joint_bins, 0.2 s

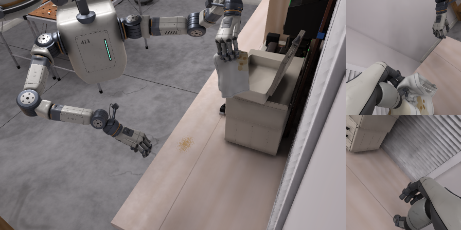R joints 70 24 -97 90 59 -31 15, 452 69 298, 8 12 -99, 47 87 14, 36, tips 15 21 125, 21 72 125, 4 72 125, -13 73 122, -28 75 109. L joints 80 68 -25 66 87 -108 -59, 430 455 629, 20 16 -97, -63 78 0, 0, tips 18 -48 121, 22 -62 126, 4 -57 124, -13 -54 122, -27 -56 109. Torso joints 940. Camera 1235 44 1207, -71 16 -69, 30 95 -9

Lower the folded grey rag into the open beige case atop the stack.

128 128 128 128 128 128 128 94 128 128 128 128 128 128 128 128 128 128 128 128 128 128 128 148 126 124 94 110 124 93 0 128 128 128 128 128 128 128 128 128 128 128 128 128 128 128 128
